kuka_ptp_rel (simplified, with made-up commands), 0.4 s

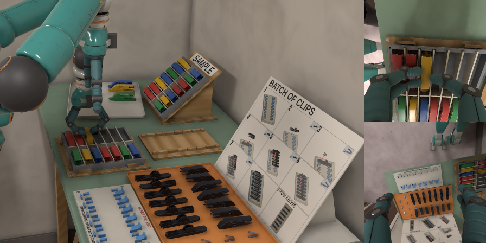R joints 130 88 -62 114 124 -112 -26, 382 -255 1112, 0 0 -100, 0 100 0, 126, tips 0 -75 146, 12 74 147, -12 74 147. L joints 126 66 -102 131 -86 67 96, 382 131 839, 0 0 -100, 99 14 0, 12, tips 0 16 130, 12 -14 131, -12 -14 131. Torso joints 390. Base. Camera 313 -1398 1545, 21 89 -40, 98 -20 5

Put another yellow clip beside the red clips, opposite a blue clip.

L: PTP_REL {A1 -0.04, A2 -0.02, A3 -0.01, A4 0.01, A5 -0.06, A6 -0.02, A7 0.02}
L: GRIP(20.7)
L: SET_thumb({thumb_x 0.0, thumb_y 14.7, thumb_z 6.6})
L: SET_index({index_x 0.0, index_y -12.9, index_z 4.1})
L: SET_middle({middle_x 0.0, middle_y -12.9, middle_z 4.2})
